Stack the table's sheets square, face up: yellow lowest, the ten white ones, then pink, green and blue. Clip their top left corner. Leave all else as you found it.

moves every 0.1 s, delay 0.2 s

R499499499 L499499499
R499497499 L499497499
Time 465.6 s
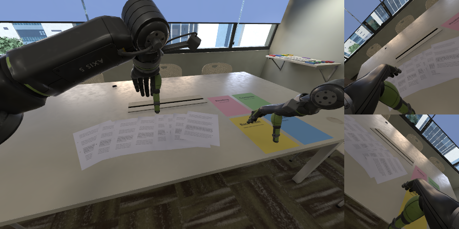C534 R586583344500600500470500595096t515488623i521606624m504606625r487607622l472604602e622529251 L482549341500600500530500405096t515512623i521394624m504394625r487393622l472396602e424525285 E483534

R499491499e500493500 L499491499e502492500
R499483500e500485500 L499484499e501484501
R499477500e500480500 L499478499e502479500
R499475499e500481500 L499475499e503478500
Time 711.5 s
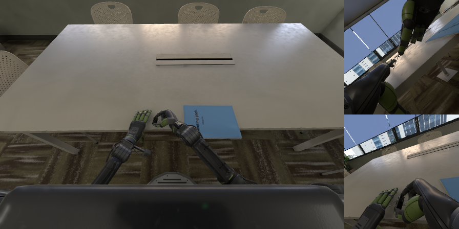C557 R478640330418556514517500599020t515522624i515568625m506545563r490543555l478542551e564627243 L461663331513587548479550416096t515536606i527356597m504357610r484365604l462377586e416622220 E500557

Lm500498499
Lm500498499l500499499
Lm500498499
Lm500498498
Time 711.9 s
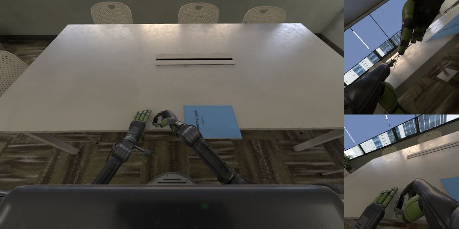C557 R478640330418556514517500599020t515522624i515568625m506545563r490543555l478542551e564627243 L461663331513587548479550416096t515536606i527356597m504354608r484365604l463378588e416622220 E500557

Lm500498498l499499499
Ll499499498
hold
hold
Ll500499498
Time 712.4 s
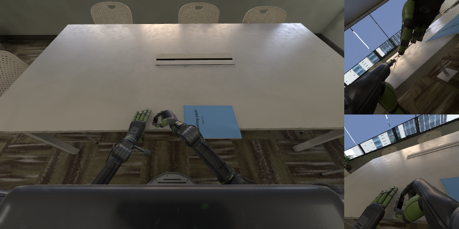C557 R478640330418556514517500599020t515522624i515568625m506545563r490543555l478542551e564627243 L461663331513587548479550416096t515536606i527356597m504351606r484365604l462378587e416622220 E500557

Lm500499500l500499498
hold
Rt500512498 Lm500499499l499499499
R503498500 Lm500498498l499499499
R509495499
R514493499 L502502500l500499498
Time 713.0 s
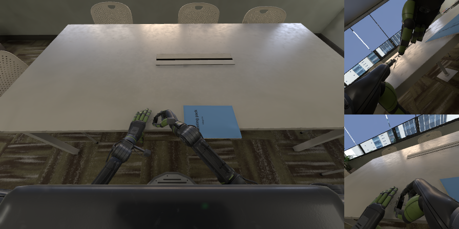C557 R478640330418556514517500599020t514522624i515569626m506545563r490543555l478542551e564627243 L461663331513587548479550416096t515536606i527356597m504350605r484365604l462379588e416622220 E500557

R515493499 L505507501501499501500m500499499
R511495499 L507511502m500499499
R505498499500499500500 L507512501m500499499l500499499
R498499500 L504508501m500499499
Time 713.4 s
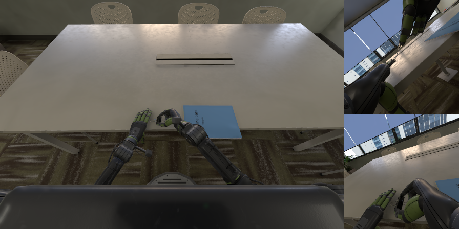C557 R484637330418556514517500599020t514522624i515569626m506545563r490543555l478542551e569626243 L462667331512586549479550416096t515536606i527356597m504348603r484365604l463380589e420623220 E500557

R491500502 L501504501
R487500502 Ll499499499
R486500502 Ll499499499
R490500501
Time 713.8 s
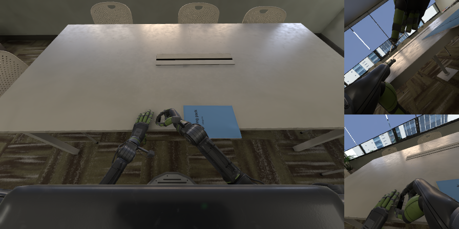C557 R481637330418556513516500599020t514522624i515569626m506545563r490543555l478542551e567627244 L463669331512586549479550416096t515536606i527356597m504347602r484365604l462378587e422624220 E500557

R496500500 L501499499l500499498
hold
hold
Ll500499499
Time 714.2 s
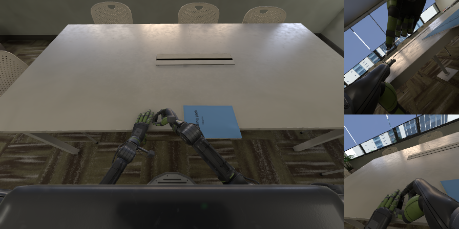C557 R478638331418556513516500599020t514522624i515569626m506545563r490543555l478542551e564627245 L463669331512586549479550416096t515536606i527356597m504347602r484365604l462379588e422624220 E500557

R500503500t501516496i502484496
R500509500t501517496
R500512499i503483496 Ll499499499
R501512499 Li500500499l499499499
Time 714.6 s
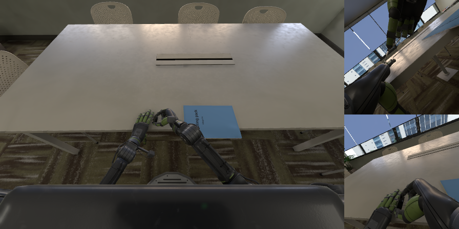C557 R478639331418556513516500599019t514523624i515568625m506545563r490543555l478542551e564627244 L463669331512586549479550416096t515536606i527356597m504347602r484365604l462378587e422624220 E500557

R501511500 Li501499498
R501511500 Ll500499498
R500510500 Li501500500
R500510500 Li500501502
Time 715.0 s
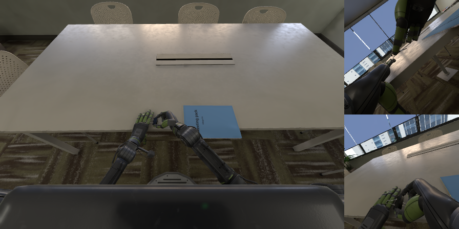C557 R478644331418556514516500599019t515522624i516568626m506545563r490543555l478542551e564627243 L463669331512586549479550416096t515536606i527356595m504347602r484365604l462377586e422624220 E500557

R500510500 Li499501502l500499498
R500510499 Li499501502l499499499
R500510499t501519495i501482494 Li498501501
R501509500t501517496i501484495 L500499500i499499498
